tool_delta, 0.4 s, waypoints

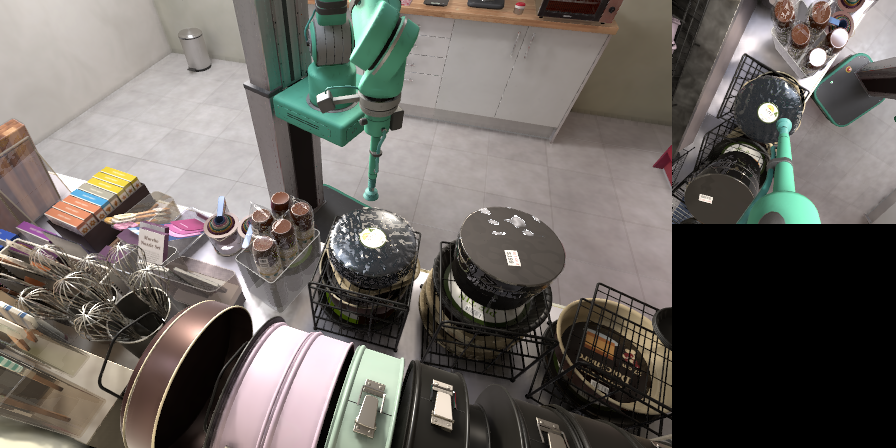R 67 516 518, 0 100 -1, -38 1 92, 40. Camera 1544, -1 76 65, 100 1 0

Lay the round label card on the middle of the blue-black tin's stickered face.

R492533469499500500500
